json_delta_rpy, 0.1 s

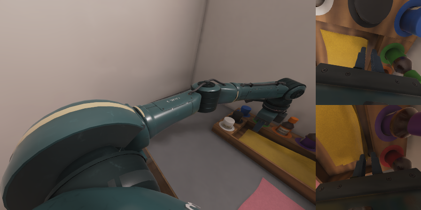R 658 -109 54, 14 1 -99, 99 0 14, 15. L 656 95 50, 13 -1 -99, 99 1 13, 15. Base. Camera 78 73 422, 45 68 -58, 83 -56 0

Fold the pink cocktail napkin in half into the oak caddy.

{"right": {"position": {"x": -5.2, "y": -1.0, "z": 16.3}}, "left": {"position": {"x": -4.8, "y": -0.2, "z": 16.3}}}
